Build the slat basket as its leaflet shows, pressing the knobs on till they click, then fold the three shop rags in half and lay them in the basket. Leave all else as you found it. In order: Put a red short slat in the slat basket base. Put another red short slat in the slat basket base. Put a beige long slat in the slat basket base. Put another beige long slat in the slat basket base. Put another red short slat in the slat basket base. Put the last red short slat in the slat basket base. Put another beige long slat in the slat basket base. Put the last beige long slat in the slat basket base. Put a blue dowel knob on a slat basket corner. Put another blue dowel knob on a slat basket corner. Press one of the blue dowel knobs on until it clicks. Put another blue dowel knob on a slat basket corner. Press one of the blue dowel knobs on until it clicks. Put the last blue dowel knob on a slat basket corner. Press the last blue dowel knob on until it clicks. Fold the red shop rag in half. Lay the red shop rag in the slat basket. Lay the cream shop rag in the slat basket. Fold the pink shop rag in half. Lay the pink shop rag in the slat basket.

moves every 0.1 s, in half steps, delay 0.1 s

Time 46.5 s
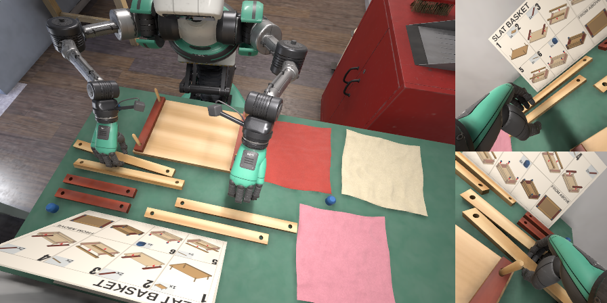C562 R422671337501600499486499401023t517528624i521568625m504566625r487563622l472564609e372630429 L514644304499600500527501596037t515479624i521427626m504427625r487426621l472424610e553626399

Rt500499499i500502499m500502500r500502499l500503500
Rr500502500
Rt500498500i500503500m500504500r500503500l500503500
Ri500501500
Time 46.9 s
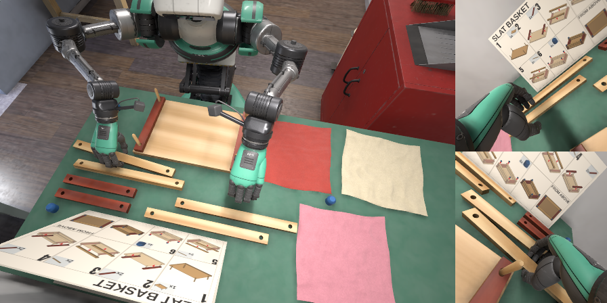C562 R422671337501600499486499401027t517526624i521570625m504567624r487565622l472567609e372630429 L514644304499600500527501596037t515479624i521427626m504427625r487426621l472424610e553626399

Ri500499500
R499506502i500498500m500502501
hold
R499508502
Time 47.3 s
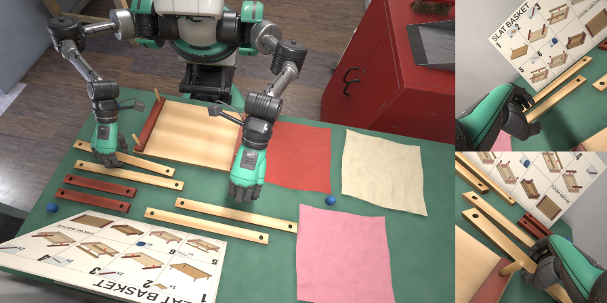C562 R422671337501600499486499401031t517524624i521570625m504571624r487568622l472569609e372630429 L514644304499600500527501596037t515479624i521427626m504427625r487426621l472424610e553626399

R499508502m501499500
hold
hold
Rt498500500m500500501r501498500l500498500
